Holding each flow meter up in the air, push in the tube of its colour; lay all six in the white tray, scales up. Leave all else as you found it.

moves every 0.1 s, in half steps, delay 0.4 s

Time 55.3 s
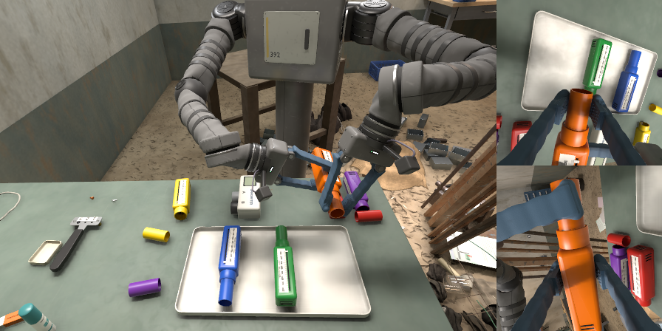C536 R545607380593537501463593503042e455584457 L541610357464592486407463498028e634560412

R496498501
R487494507
R472488514 L500500498
R454480522 L502506489501500496500
R439474528 L505514474500500490500
R441474527 L511530446498502480500
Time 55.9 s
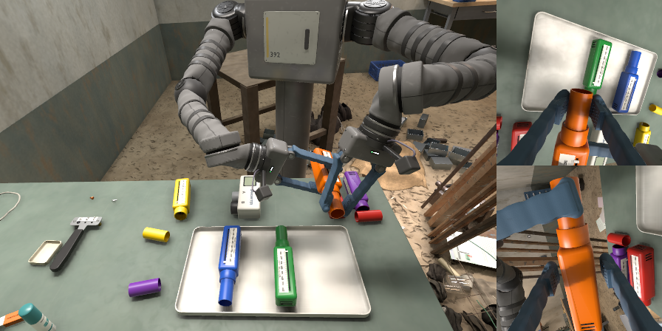C536 R545607380593537501463593503059e455584457 L541610357464592485407463498028e634560412

R450478523 L517546418493502469500
R470486515 L525564390491504457500
L527576379491504451500
L527584390492502455500
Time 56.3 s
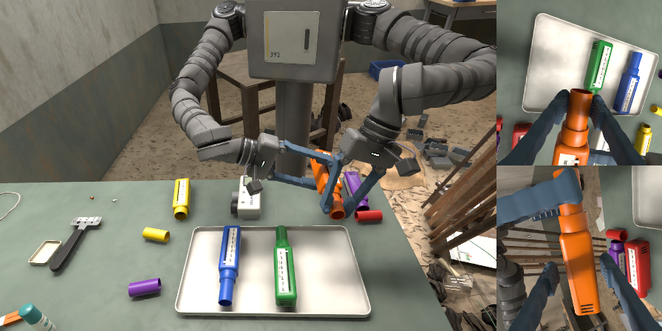C536 R540605382593538501462593503059e448584459 L542611356466593486406465498028e633560411

L522588413492502465500
L515582446493500477500
L508570472
L504548489
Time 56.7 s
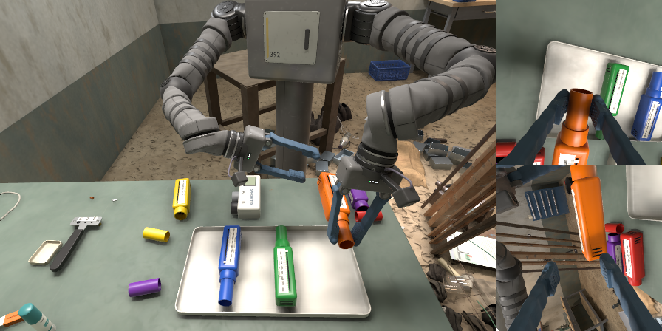C536 R533602385593537501463593503059e442584462 L545621339486598483401486501028e614558405

L502528498
L502512500
hold
hold
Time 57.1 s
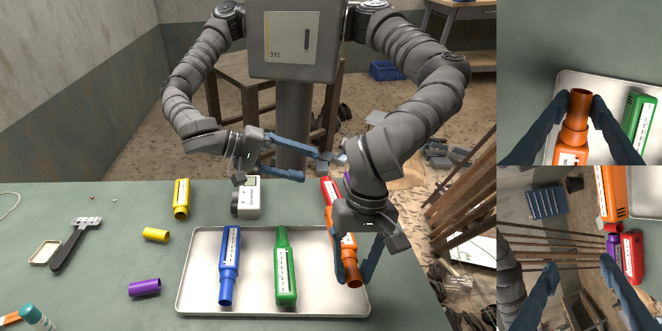C536 R533602385593537501463593503059e442584462 L547633330498598480400499502028e604562404

hold
L500504500504500499500
L498510502506502499500
L499526504508502498500
